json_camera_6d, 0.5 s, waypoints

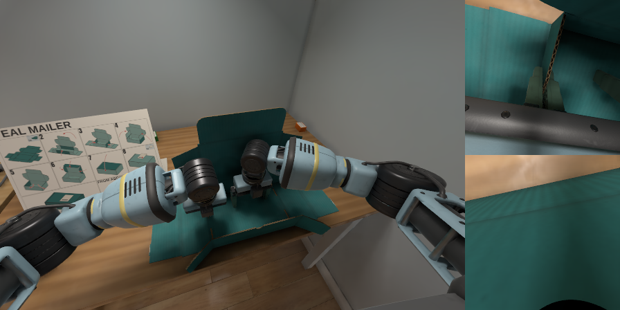R 61 156 591, 0 73 68, 96 -19 21, 105. L -81 174 535, -6 58 81, 96 -18 20, 3. Base. Head -8 42. Camera 1326, 0 -75 -67
{"right": {"position": [0.061, 0.156, 0.591], "rotation": [-0.286, -0.652, 0.702, 0.958, -0.192, 0.213], "gripper": 0.105}, "left": {"position": [-0.081, 0.174, 0.535], "rotation": [-0.260, -0.794, 0.550, 0.964, -0.179, 0.199], "gripper": 0.003}, "base": [0.000, 0.000, 0.000], "head": [-0.138, 0.733]}

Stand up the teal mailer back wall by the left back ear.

{"right": {"position": [0.063, 0.169, 0.598], "rotation": [-0.288, -0.643, 0.710, 0.958, -0.197, 0.211], "gripper": 0.105}, "left": {"position": [-0.084, 0.195, 0.566], "rotation": [-0.259, -0.785, 0.563, 0.965, -0.179, 0.194], "gripper": 0.004}, "base": [0.000, 0.000, 0.000], "head": [-0.140, 0.733]}
